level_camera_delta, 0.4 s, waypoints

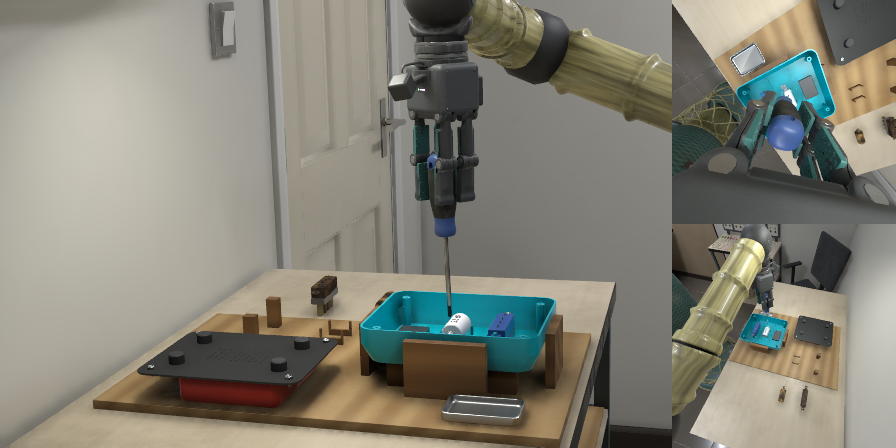R 122 230 1301, 0 100 -1, -47 1 88, 31. Base. Camera 1339, -1 20 98, 100 4 0

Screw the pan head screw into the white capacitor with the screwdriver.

R500501500500495500470 B500500500
